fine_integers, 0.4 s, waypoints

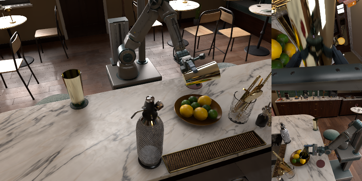R 596 203 159, 98 -17 5, -10 -29 95, 70. Camera 1311 -279 706, -77 21 -60, 28 96 -4
59622,20324,15909,14412,8766,13274,7035

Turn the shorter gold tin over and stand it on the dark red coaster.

52704,25167,12266,17971,2680,17230,6046
